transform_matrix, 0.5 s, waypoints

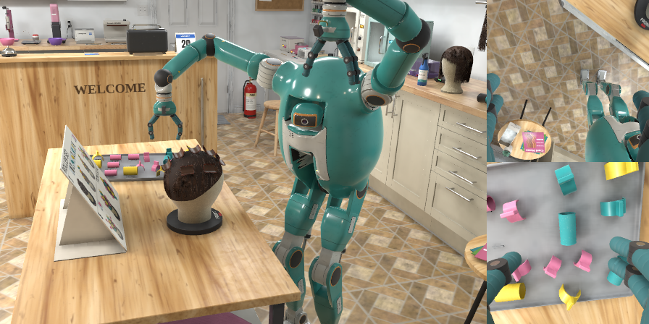R 359 -516 126, -1 0 -100, -72 70 1, 88, tips 0 -56 146, 12 49 147, -12 49 147. L 468 315 496, 0 0 -100, 0 -100 0, 126, tips 0 75 145, 12 -74 147, -12 -74 147. Base. Camera 1581 1047 722, -69 -64 -34, -68 73 2
right matrix: -0.695 -0.719 -0.015 0.359 -0.719 0.695 -0.002 -0.516 0.011 0.009 -1.000 0.126; gripper: 0.088; thumb: 0.000 -0.056 0.146; index: 0.012 0.049 0.147; middle: -0.012 0.049 0.147
left matrix: 1.000 0.001 -0.001 0.468 0.001 -1.000 0.003 0.315 -0.001 -0.003 -1.000 0.496; gripper: 0.126; thumb: 0.000 0.075 0.145; index: 0.012 -0.074 0.147; middle: -0.012 -0.074 0.147
base: 0.000 0.000 0.000

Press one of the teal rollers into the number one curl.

right matrix: -0.692 -0.722 -0.009 0.357 -0.722 0.692 -0.002 -0.518 0.008 0.005 -1.000 0.103; gripper: 0.061; thumb: 0.000 -0.040 0.146; index: 0.012 0.037 0.147; middle: -0.012 0.037 0.147
left matrix: 1.000 0.001 0.000 0.468 0.001 -1.000 0.000 0.315 0.000 0.000 -1.000 0.496
base: 0.000 0.000 -0.001
